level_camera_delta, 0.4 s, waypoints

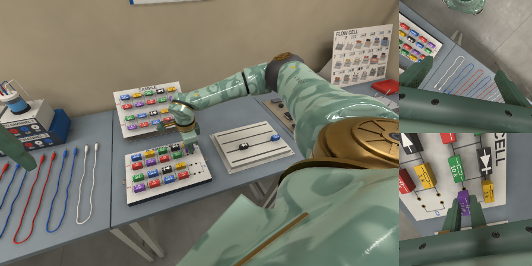R -38 532 430, 7 100 2, -32 1 95, 16. L -266 182 86, 0 100 0, -72 0 -69, 110. Base. Head -44 46. Camera 596, 0 72 69, 100 0 0

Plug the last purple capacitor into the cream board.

R501517500500500500484 L500500500 B500500500 E501500
